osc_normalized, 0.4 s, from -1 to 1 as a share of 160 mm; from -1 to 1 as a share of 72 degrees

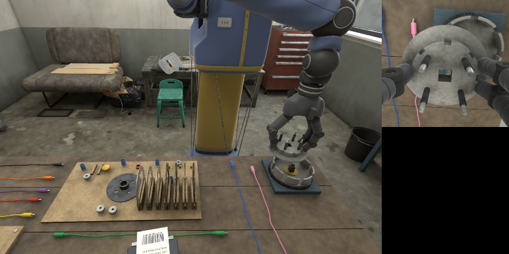R 718 127 173, 0 0 -100, -4 100 0, 76, tips 0 -51 176, 15 48 178, -15 48 178. Base. Camera 1228 -190 579, -82 -1 -57, -2 100 1

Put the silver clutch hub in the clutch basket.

[-0.045, 0.263, -0.288, 0.000, 0.000, 0.000, 0.20, 0.000, 0.000, 0.000, 0.000, 0.000, 0.000, 0.000, 0.000, 0.000, 0.000, 0.000, 0.000]
